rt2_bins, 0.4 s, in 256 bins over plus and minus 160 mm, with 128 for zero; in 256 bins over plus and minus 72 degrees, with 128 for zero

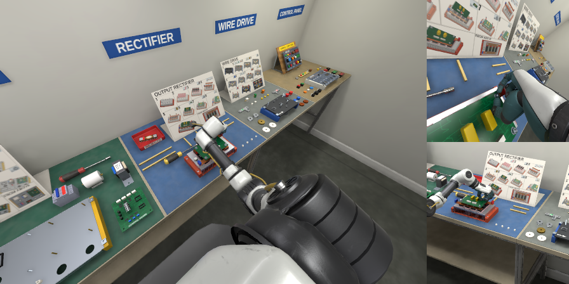R 501 -450 81, 5 -7 -100, 60 -79 9, 5, tips 17 32 107, 20 59 107, 6 45 63, -10 43 56, -22 42 51. Base. Head -40 48. Camera 52 -55 699, 51 -43 -74, -64 -77 0

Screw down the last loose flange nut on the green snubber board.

0 128 128 129 128 128 132 239 129 129 127 127 129 128 128 127 135 128 127 132 127 128 131 128 128 128 128 128
